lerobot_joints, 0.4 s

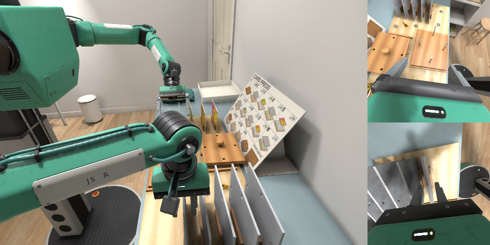R joints 57 66 -65 97 77 -85 -62, 561 -455 963, 0 1 -100, -100 0 0, 32. L joints 81 35 -104 103 -77 33 -35, 540 -12 978, -1 -70 -72, -100 0 1, 110. Torso joints 739. Base. Camera 575 -731 1360, 0 86 -51, 100 -5 -7
{"right_j1.pos": 56.8, "right_j2.pos": 66.5, "right_j3.pos": -65.4, "right_j4.pos": 96.6, "right_j5.pos": 76.9, "right_j6.pos": -85.1, "right_j7.pos": -62.4, "right_grip.pos": 30, "left_j1.pos": 81.2, "left_j2.pos": 34.6, "left_j3.pos": -104.4, "left_j4.pos": 103.1, "left_j5.pos": -77.2, "left_j6.pos": 33.0, "left_j7.pos": -34.7, "left_grip.pos": 100, "t1.pos": 738.7, "forward.pos": 0.0, "left.pos": 0.0, "turn_left.pos": 0.0}

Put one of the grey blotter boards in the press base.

{"right_j1.pos": 56.8, "right_j2.pos": 66.3, "right_j3.pos": -65.6, "right_j4.pos": 96.5, "right_j5.pos": 76.3, "right_j6.pos": -85.1, "right_j7.pos": -62.2, "right_grip.pos": 0, "left_j1.pos": 81.2, "left_j2.pos": 34.6, "left_j3.pos": -104.4, "left_j4.pos": 103.1, "left_j5.pos": -77.2, "left_j6.pos": 33.0, "left_j7.pos": -34.7, "left_grip.pos": 100, "t1.pos": 738.7, "forward.pos": 0.0, "left.pos": 0.0, "turn_left.pos": 0.0}
